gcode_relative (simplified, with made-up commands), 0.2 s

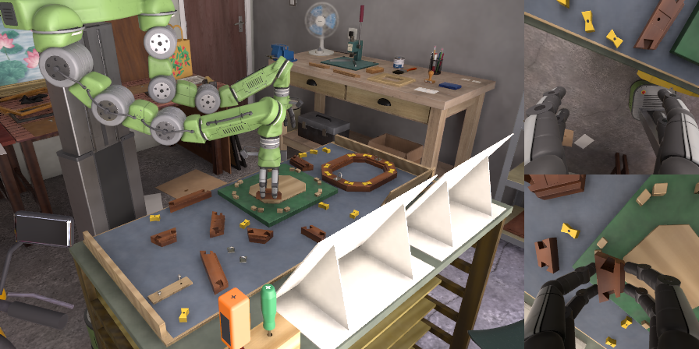R 610 40 966, 3 -9 -100, -43 90 -9, 35, tips 18 -26 146, 18 25 146, -18 25 146, -18 -25 146. L 428 471 986, 0 0 -100, 0 -100 0, 126, tips 18 74 147, 18 -74 147, -18 -74 147, -18 74 147. Base. Camera 1182 -979 1633, -45 77 -46, 87 50 -2

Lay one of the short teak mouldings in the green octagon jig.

T1 G91 G1 X0.6 Y1.3 Z-5.5 A0.0 B0.0 C0.0 S20.0
